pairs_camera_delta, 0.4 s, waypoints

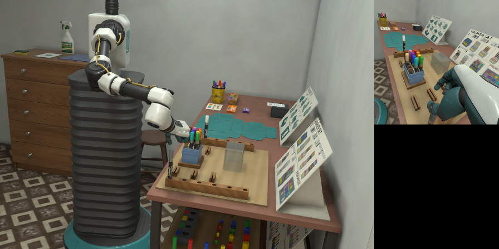R -47 63 1457, -15 66 74, 87 -27 42, 15, tips 15 26 124, 15 69 126, 6 43 74, -10 40 66, -21 39 60. Base. Camera 731, 7 -94 -32

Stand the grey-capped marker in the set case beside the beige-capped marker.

position x=-12 y=+37 z=-14 rotation rx=+0.1 ry=+1.1 rz=+0.7 grip=-1 thumb thumb_x=+0 thumb_y=+0 thumb_z=+0 index index_x=+0 index_y=+0 index_z=+0 middle middle_x=+0 middle_y=+1 middle_z=-1 ring ring_x=+0 ring_y=+0 ring_z=+0 little little_x=+0 little_y=+0 little_z=-1 | base forward=+0 left=+0 turn_left=+0.0
